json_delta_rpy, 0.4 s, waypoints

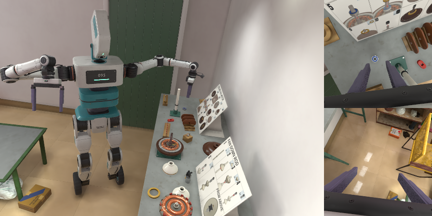R 425 -348 320, 39 -12 -91, -34 -94 -3, 128. L 126 739 156, 0 -1 -100, 77 -64 0, 49. Base. Camera 1685 -311 1024, -78 40 -48, 40 91 11

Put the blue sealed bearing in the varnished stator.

{"right": {"position": {"x": 0.1, "y": 0.0, "z": 0.0}}, "left": {"position": {"x": -23.8, "y": 1.0, "z": -107.1}, "rotation": {"roll": 0.1, "pitch": 0.0, "yaw": 0.0}}}
